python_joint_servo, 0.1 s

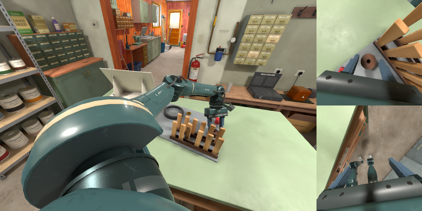R joints 131 42 -125 120 -66 72 -115, 379 -171 1079, 0 0 -100, 0 -100 0, 110. L joints 83 39 -105 44 -54 80 -110, 560 329 911, -13 -41 -90, -96 29 0, 58. Torso joints 444. Base. Head 63 35. Camera 70 78 1389, 37 72 -58, 89 -46 0
right.servo_j([2.287, 0.734, -2.177, 2.089, -1.149, 1.265, -2.013])
right.gripper.move(0.110)
left.servo_j([1.452, 0.689, -1.839, 0.761, -0.942, 1.403, -1.915])
left.gripper.move(0.058)
torso.move(0.444)
base.move(0.000, 0.000, 0.000)
head.move(1.095, 0.618)

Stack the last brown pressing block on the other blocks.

left.servo_j([1.425, 0.673, -1.834, 0.730, -0.941, 1.394, -1.935])
